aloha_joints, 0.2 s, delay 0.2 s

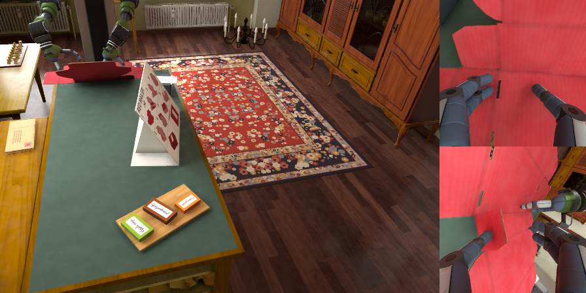R joints 6 7 83 18 -68 -115, 562 -127 96, 11 80 -59, -49 57 67, 67, tips 0 -43 145, 12 41 147, -12 41 147. L joints -15 -2 83 40 -47 71, 548 73 23, 58 6 -81, -1 -100 -8, 65, tips 0 41 146, 12 -41 147, -12 -40 147. Torso joints 738. Base. Camera 2434 101 942, -75 25 -61, 27 96 6
[-0.258, -0.043, 1.444, 0.691, -0.823, 1.240, 0.52, 0.000, 0.041, 0.146, 0.012, -0.041, 0.147, -0.012, -0.040, 0.147, 0.102, 0.124, 1.446, 0.311, -1.191, -2.009, 0.53, 0.000, -0.043, 0.145, 0.012, 0.041, 0.147, -0.012, 0.041, 0.147, 0.738, 0.000, 0.000, 0.000]

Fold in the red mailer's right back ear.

[-0.263, -0.030, 1.392, 0.686, -0.802, 1.237, 0.67, 0.000, 0.055, 0.146, 0.012, -0.041, 0.147, -0.012, -0.050, 0.148, -0.025, 0.153, 1.322, 0.280, -1.068, -1.907, 0.52, 0.000, -0.041, 0.145, 0.012, 0.041, 0.146, -0.012, 0.041, 0.146, 0.737, 0.000, 0.000, 0.000]
